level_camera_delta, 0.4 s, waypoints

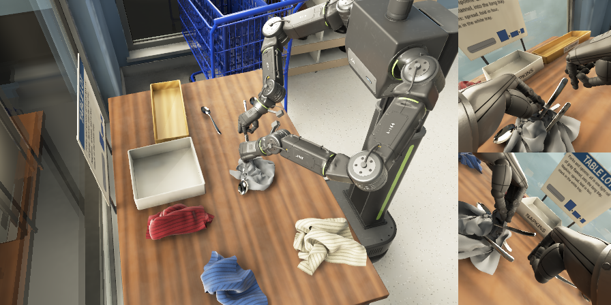R 34 1029 1026, -10 99 -12, -91 -14 -38, 0, tips 18 37 67, 14 40 105, 5 36 62, -9 34 55, -19 32 51. L 36 1018 928, 1 91 42, 100 2 -7, 0, tips 13 -37 103, 22 -39 105, 3 -39 106, -11 -38 102, -23 -39 91. Base. Camera 1906, -2 74 68, 100 3 0

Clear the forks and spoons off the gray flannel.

R504514488478505493500t500500500i500500500m500500500r500500500l500500500 L501500499500499500500t501486494i495509496m501506496r500500500l500500500 B500500500
